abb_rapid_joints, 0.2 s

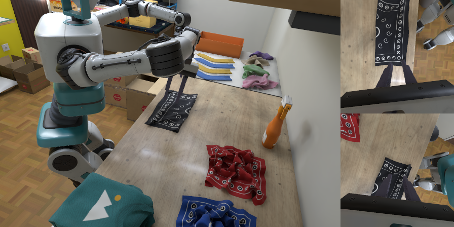R joints 117 40 -110 102 -61 93 -7, 396 -197 981, -21 -5 -98, -88 43 17, 40. L joints 107 15 -101 75 115 -83 -60, 504 23 978, -6 -15 -99, -89 45 -2, 32. Torso joints 325. Base. Camera 95 -926 1466, 31 75 -58, 94 -33 9
T_ROB_R: MoveAbsJ [117.3,40.1,-110.1,102.2,-61.4,93.3,-7.3], vmax, fine, tool0;
T_ROB_R: g_MoveTo 39.5;
T_ROB_L: MoveAbsJ [107.3,15.4,-101.2,74.8,115.1,-82.9,-59.8], vmax, fine, tool0;
T_ROB_L: g_MoveTo 32.4;
Set_torso [325.0];
Set_base [0.0,0.0,0.0];

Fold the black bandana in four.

T_ROB_R: MoveAbsJ [115.5,37.5,-108.4,99.9,-64.1,91.8,-14.6], vmax, fine, tool0;
T_ROB_L: MoveAbsJ [106.7,17.9,-101.0,77.2,115.2,-79.9,-52.2], vmax, fine, tool0;
